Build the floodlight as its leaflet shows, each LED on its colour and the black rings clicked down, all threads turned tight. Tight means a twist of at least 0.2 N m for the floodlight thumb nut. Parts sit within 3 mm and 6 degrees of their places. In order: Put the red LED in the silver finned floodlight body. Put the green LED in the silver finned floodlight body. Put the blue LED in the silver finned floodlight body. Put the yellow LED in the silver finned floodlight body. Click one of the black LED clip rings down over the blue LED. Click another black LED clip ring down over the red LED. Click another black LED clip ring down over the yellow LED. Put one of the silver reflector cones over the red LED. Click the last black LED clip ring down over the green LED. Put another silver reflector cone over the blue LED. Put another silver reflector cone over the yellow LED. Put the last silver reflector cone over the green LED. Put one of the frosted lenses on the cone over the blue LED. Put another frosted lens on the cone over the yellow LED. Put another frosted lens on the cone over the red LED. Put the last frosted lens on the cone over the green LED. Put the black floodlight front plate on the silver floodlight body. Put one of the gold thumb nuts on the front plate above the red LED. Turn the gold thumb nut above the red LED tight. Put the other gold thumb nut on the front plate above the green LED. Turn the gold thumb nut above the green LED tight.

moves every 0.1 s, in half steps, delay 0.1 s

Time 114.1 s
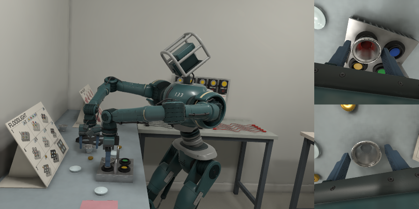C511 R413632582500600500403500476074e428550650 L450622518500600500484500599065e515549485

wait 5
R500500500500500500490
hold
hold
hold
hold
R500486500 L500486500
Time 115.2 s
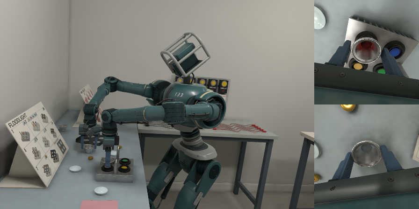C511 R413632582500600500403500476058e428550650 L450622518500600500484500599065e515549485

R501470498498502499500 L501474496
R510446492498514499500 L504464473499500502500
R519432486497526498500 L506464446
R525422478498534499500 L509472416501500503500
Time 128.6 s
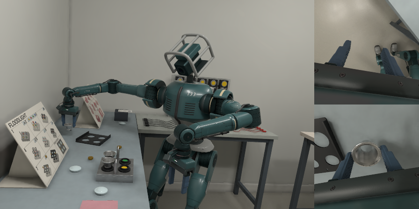C511 R368621638501599510401499516058e427557677 L526620471500600500443500582065e594549499

R568480411501520498500
R567480410500520500500
R567480410498520499500
R569482409498520499500
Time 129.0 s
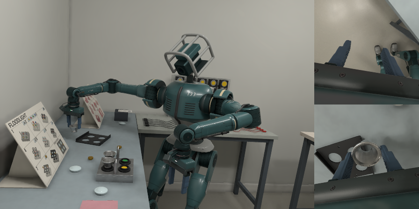C511 R382617619502599510405499530058e426556674 L526620471500600500443500582065e594549499

R568482411499518497500e484486460
R570482412501518498500e481480453 Le499498502
R570484412500516500500
R569486414500514500500
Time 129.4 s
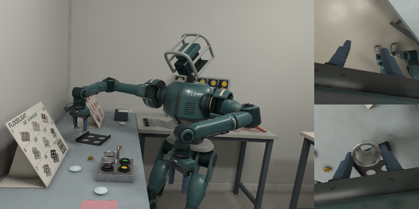C511 R397613600504599510410499543058e422553666 L526620471500600500443500582065e594549499

R572488413499512497500
R572490413498510499500
R572490413498508499500
R572492413e491478418
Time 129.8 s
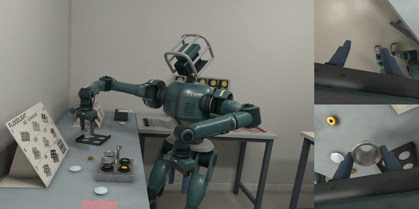C511 R412610582504600509413500550058e419550653 L526620471500600500443500582065e594549499

R572492413500504500500
R572490413500504500500
R573490412498504499500
R570488412
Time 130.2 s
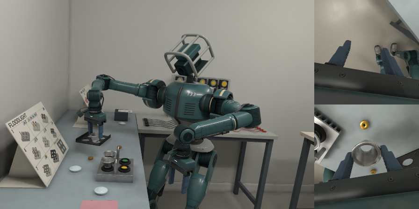C511 R427609564505599509415500552058e417546635 L526620471500600500443500582065e594549499

R570488412497502501500
R570488415e523482409
R575490416500502500500
R578494418
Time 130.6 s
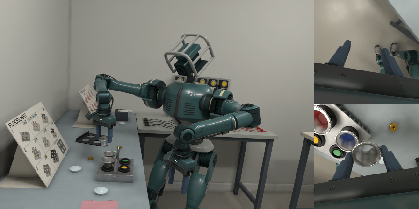C511 R441606545505600508415500553058e421543616 L526620471500600500443500582065e594549499

R580502422
R580506426
R578514432
R573516439501500498500
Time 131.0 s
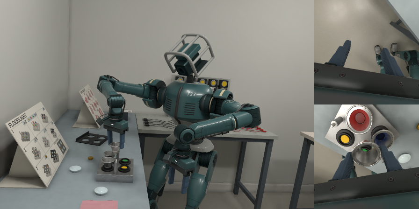C511 R458607529505600508416499554058e429543597 L526620471500600500443500582065e594549499

R555514455
R535510473
R515504489
hold
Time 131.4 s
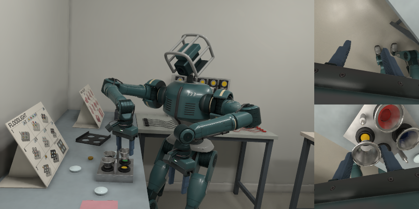C511 R468609521505599509416499554058e438545585 L526620471500600500443500582065e594549499

R500500500
hold
R499502502
R499516502
R497532501
R497540501
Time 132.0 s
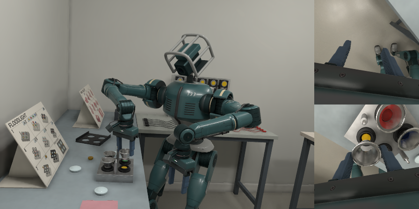C511 R468610521505599509416500554058e438545585 L526620471500600500443500582065e594549499

R498536499
R501524498
hold
R500500500
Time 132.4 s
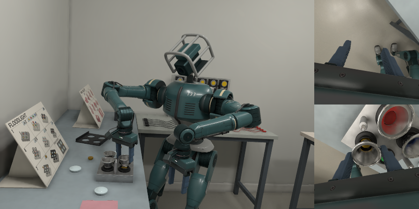C511 R468618521505599509416500554058e438549584 L526620471500600500443500582065e594549499

hold
R500500500
R500508500
R500514500
R500512500
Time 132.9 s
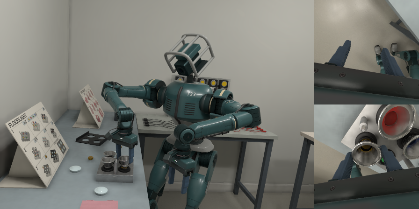C511 R468619521505599509416500554058e438549584 L526620471500600500443500582065e594549499

R500506500
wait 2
R500500500
R501498498
R501500498
R500504500
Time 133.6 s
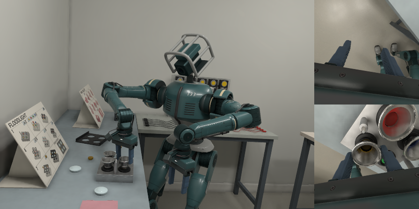C511 R468619521505599509416500554058e438550584 L526620471500600500443500582065e594549499

R500506500
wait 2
R499500502
R499498502
R499500502
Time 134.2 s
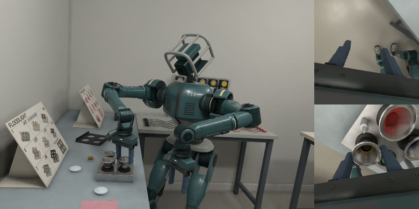C511 R468619521505599509416500554058e438550584 L526620471500600500443500582065e594549499

R500504500
R500506500
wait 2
R500496500
R500490500
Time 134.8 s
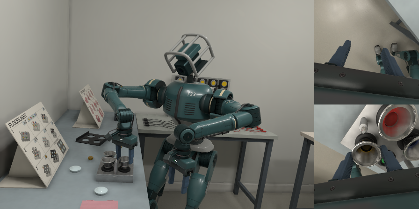C511 R468619521505599509416500554058e438550584 L526620471500600500443500582065e594549499

R500488500
hold
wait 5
R501502498
R501504498
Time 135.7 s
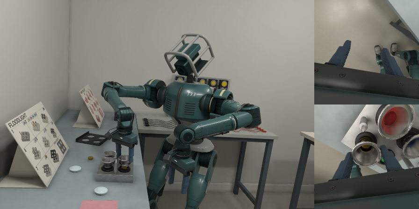C511 R468618521505599509416500554058e438549584 L526620471500600500443500582065e594549499

hold
hold
hold
R500508500
R500514500
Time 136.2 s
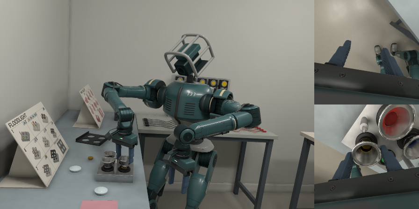C511 R468618521505599509416500554058e438549584 L526620471500600500443500582065e594549499

hold
hold
hold
R500498500
R500492500
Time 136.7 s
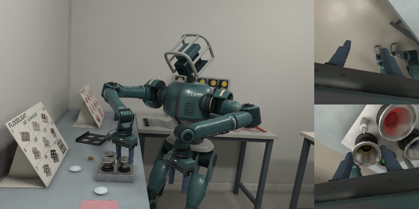C511 R468619521505599509416500554058e438550584 L526620471500600500443500582065e594549499

R501490498
hold
R500498500
hold
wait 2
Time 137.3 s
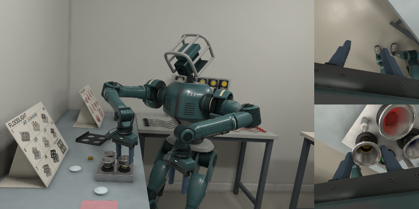C511 R468618520505599509416500554058e438549584 L526620471500600500443500582065e594549499

hold
R499498502
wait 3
R500510500
R500518500
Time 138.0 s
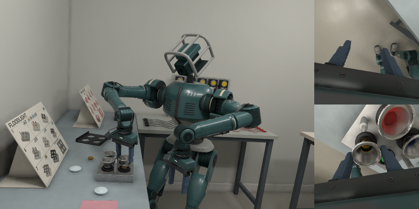C511 R468618521505599509416500554058e438549584 L526620471500600500443500582065e594549499

hold
R500506500
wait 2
R500498500
R500490500e501486503
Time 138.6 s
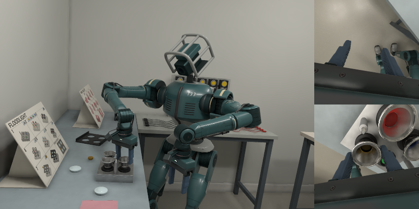C511 R468619521505599509416499554058e438550584 L526620471500600500443500582065e594549499

R500488500
hold
hold
hold
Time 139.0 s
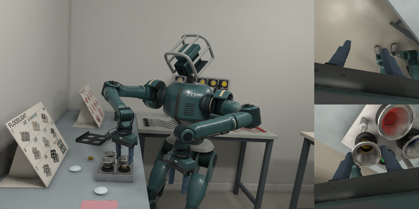C511 R468618521505599509416500554058e438548584 L526620471500600500443500582065e594549499

R502500501497500501500
R502500501493500503500
R501498503492500504500
R501498503495500504500
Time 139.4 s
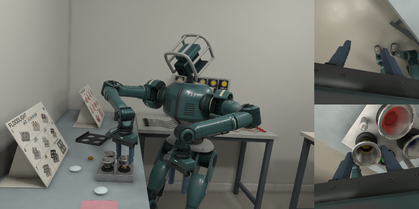C511 R468618521504600506416500554058e438548585 L526620471500600500443500582065e594549499

hold
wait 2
R498500499
R498500496
hold
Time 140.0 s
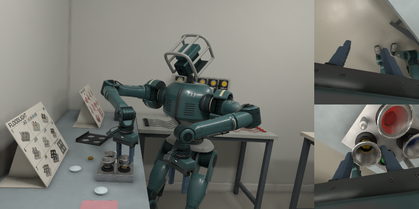C511 R468618521503600504416500554058e437547586 L526620471500600500443500582065e594549499

hold
hold
R502502501
hold
R500502500
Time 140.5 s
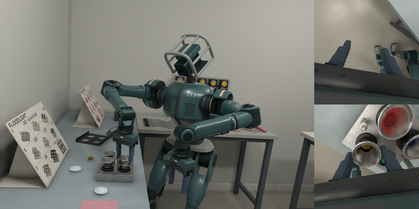C511 R468618521503600504416500554058e437547585 L526620471500600500443500582065e594549499

hold
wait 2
R500508500
R500514500
R500512500
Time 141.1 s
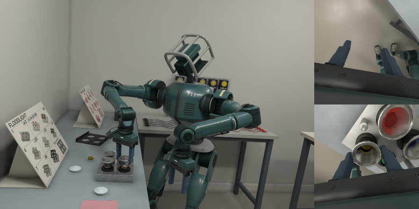C511 R468618521503600504416500554058e437548585 L526620471500600500443500582065e594549499

hold
hold
R502498501
R502490501
R500488500
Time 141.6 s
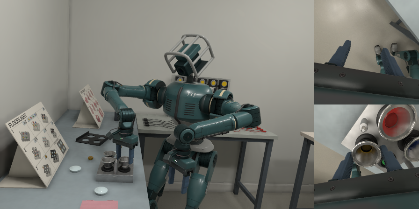C511 R468619521503600504416500554058e437548585 L526620471500600500443500582065e594549499

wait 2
R500500500
hold
R500502500
R498504499
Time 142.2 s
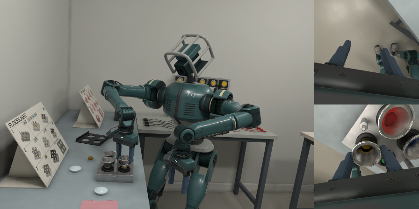C511 R468618521503600504416500554058e437548585 L526620471500600500443500582065e594549499

hold
hold
hold
R500506500
R500510500
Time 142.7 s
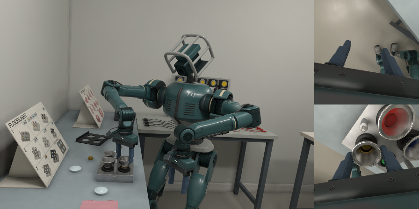C511 R468618520503600504416500554058e437548585 L526620471500600500443500582065e594549499

R500510500
hold
hold
hold
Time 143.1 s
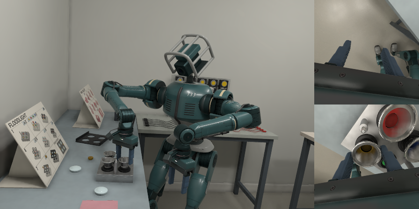C511 R468620520503600504416500554058e437549585 L526620471500600500443500582065e594549499

R500504500
R500510500499500502510
R500510500499500502508
hold
hold
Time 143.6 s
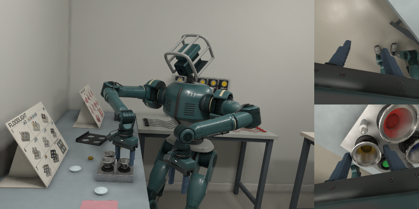C511 R468621520502600504416500554068e437549585 L526620471500600500443500582065e594549499

hold
hold
hold
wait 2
R500484500
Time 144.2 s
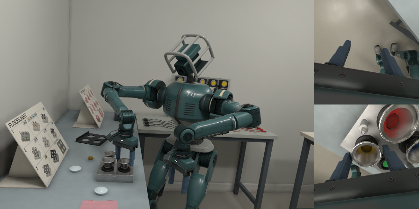C511 R468621520502600504416500554066e437549585 L526620471500600500443500582065e594549499

R495470504500502500508
R475462522500512500500
R452466542500524500500
R432472557500534500500
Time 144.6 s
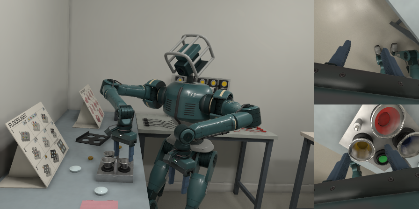C511 R465615523502600504419499558074e436547587 L526620471500600500443500582065e594549499

R422478568501538498500
R419482573501540498500
R416482573500540500500
R416484573502540501500
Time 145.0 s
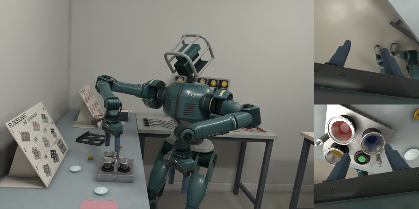C511 R449611538504600502438500578074e425544604 L526620471500600500443500582065e594549499

R419486573502540501500e473492588
R419488573500540500500e480492586
R419492573500540500500e484502591
R417498574500542500500e488514584
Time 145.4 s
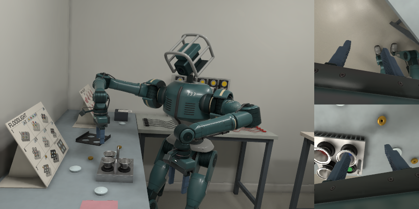C511 R431608553504600501463501593074e419542623 L526620471500600500443500582065e594549499

R419502573503542499500e493514580
R419502573503540499500e498512577
R417504572500540500500e502516572
R419502573500540500500e506514569
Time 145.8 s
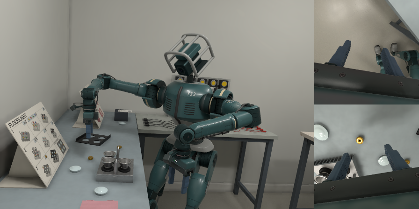C511 R415608568505600500492500600074e418545640 L526620471500600500443500582065e594549499

R421500577501540498500
R423498581501540498500
R422498582501540498500
R423500581500540500500
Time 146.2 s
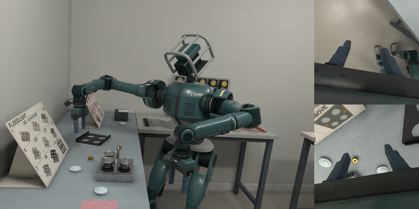C511 R398608585506600499522500598074e419549654 L526620471500600500443500582065e594549499

R421500577500540500500
R419504573500540500500
R414506565500540500500
R408510553502540501500
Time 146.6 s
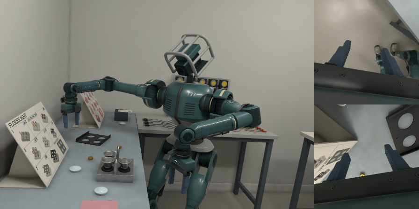C511 R381609601506600497549500587074e421552663 L526620471500600500443500582065e594549499

R404512538502540504500e492490470
R402518520505538506500e483486440
R405520500505534506500
R427518489505522506500
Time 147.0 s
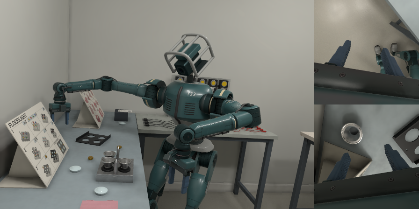C511 R361612608503600498572499570074e419551657 L526620471500600500443500582065e594549499

R455512484504512505500
R479506488502506504500
hold
hold
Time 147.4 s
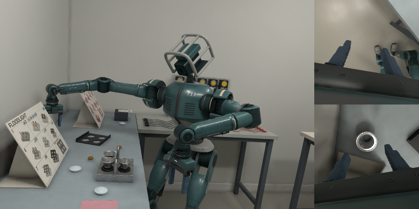C511 R353614606500600500578500563074e417551644 L526620471500600500443500582065e594549499

hold
R500510500
R500524500
R501548498
R501564498
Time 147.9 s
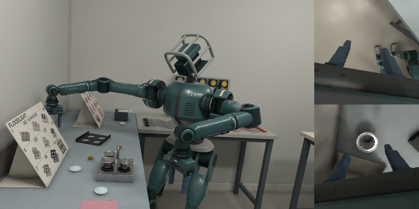C511 R353616606500600500578500563074e417552644 L526620471500600500443500582065e594549499

R500566500
R500558500
R501542498
R501526498
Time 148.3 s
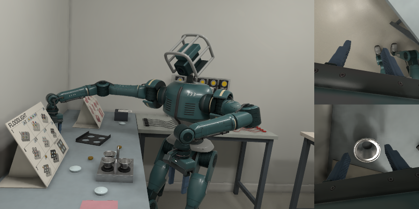C511 R353629606500600500577500563074e417557641 L526620471500600500443500582065e594549499

R500512500
hold
hold
hold
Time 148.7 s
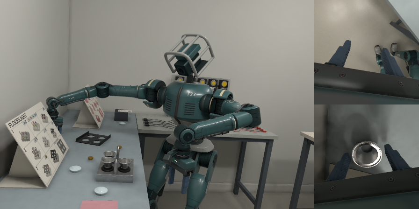C511 R353632606500600500577500563074e417558641 L526620471500600500443500582065e594549499

R500500500500500500477
hold
hold
hold
hold
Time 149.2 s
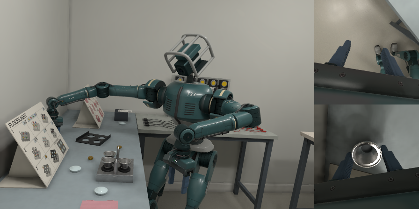C511 R353632606500600500577500563058e417558641 L526620471500600500443500582065e594549499

hold
hold
R500500500500500500490
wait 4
R500486500
R503470502500498500500
R528458516498492499500
